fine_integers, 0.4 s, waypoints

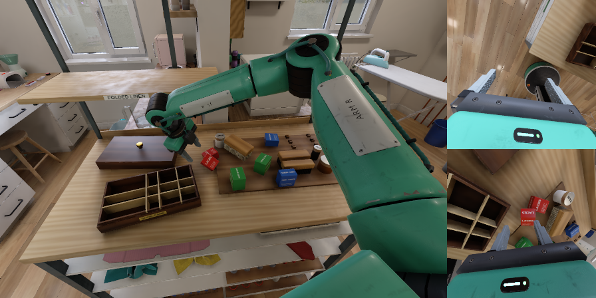R 643 -127 120, 14 -37 -92, 63 -68 37, 54. L 513 439 267, 0 0 -100, 0 -100 0, 110. Base. Head -23 39. Camera 134 -31 546, 71 -30 -63, -38 -92 0
64306,-12747,12017,25620,9563,86,5383,51284,43918,26725,31398,2,-33,11000,0,0,0,-3948,6823

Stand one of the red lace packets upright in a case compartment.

64851,-14848,11873,26018,7111,-424,5383,51276,43906,26735,31403,3,-16,11000,0,-3,-2,-3941,6824
